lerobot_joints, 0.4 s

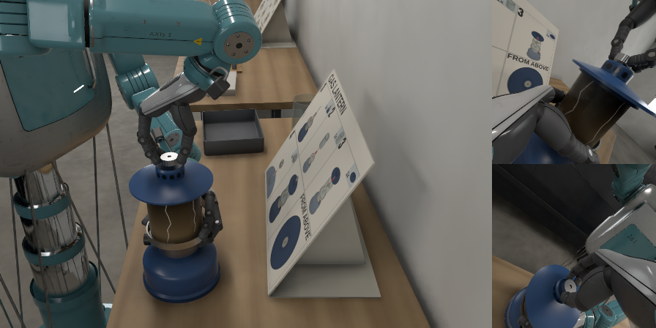R joints 94 6 -103 48 119 -114 -147, 466 -116 249, 0 0 -100, -98 -20 0, 23, tips 16 28 124, 24 66 125, 5 65 125. L joints 18 4 -41 76 73 -15 20, 464 -118 106, 0 -97 -26, -100 0 0, 94, tips 16 10 123, 23 -103 124, 4 -96 126. Torso joints 438. Base. Camera 858 -667 608, -37 79 -49, 91 42 -2
{"right_j1.pos": 93.9, "right_j2.pos": 5.6, "right_j3.pos": -102.5, "right_j4.pos": 47.8, "right_j5.pos": 118.6, "right_j6.pos": -113.8, "right_j7.pos": -147.1, "right_grip.pos": 23, "right_thumb_x.pos": 16.3, "right_thumb_y.pos": 28.3, "right_thumb_z.pos": 124.1, "right_index_x.pos": 24.0, "right_index_y.pos": 66.5, "right_index_z.pos": 125.4, "right_middle_x.pos": 5.4, "right_middle_y.pos": 65.1, "right_middle_z.pos": 124.9, "left_j1.pos": 18.4, "left_j2.pos": 3.6, "left_j3.pos": -41.4, "left_j4.pos": 75.5, "left_j5.pos": 72.6, "left_j6.pos": -14.9, "left_j7.pos": 19.6, "left_grip.pos": 98, "left_thumb_x.pos": 16.2, "left_thumb_y.pos": 9.7, "left_thumb_z.pos": 123.0, "left_index_x.pos": 23.1, "left_index_y.pos": -103.2, "left_index_z.pos": 123.9, "left_middle_x.pos": 4.3, "left_middle_y.pos": -95.5, "left_middle_z.pos": 125.7, "t1.pos": 437.9, "forward.pos": 0.0, "left.pos": 0.0, "turn_left.pos": 0.0}

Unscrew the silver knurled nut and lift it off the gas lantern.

{"right_j1.pos": 93.3, "right_j2.pos": 15.1, "right_j3.pos": -100.1, "right_j4.pos": 54.2, "right_j5.pos": 128.5, "right_j6.pos": -101.3, "right_j7.pos": -119.1, "right_grip.pos": 37, "right_thumb_x.pos": 15.2, "right_thumb_y.pos": 21.3, "right_thumb_z.pos": 124.0, "right_index_x.pos": 24.0, "right_index_y.pos": 73.3, "right_index_z.pos": 125.4, "right_middle_x.pos": 5.5, "right_middle_y.pos": 72.4, "right_middle_z.pos": 124.9, "left_j1.pos": 18.4, "left_j2.pos": 3.6, "left_j3.pos": -41.6, "left_j4.pos": 75.5, "left_j5.pos": 73.0, "left_j6.pos": -14.6, "left_j7.pos": 19.1, "left_grip.pos": 82, "left_thumb_x.pos": 13.7, "left_thumb_y.pos": -2.8, "left_thumb_z.pos": 125.0, "left_index_x.pos": 19.8, "left_index_y.pos": -78.2, "left_index_z.pos": 126.9, "left_middle_x.pos": 6.9, "left_middle_y.pos": -92.7, "left_middle_z.pos": 125.6, "t1.pos": 438.6, "forward.pos": 0.0, "left.pos": -0.2, "turn_left.pos": 0.0}
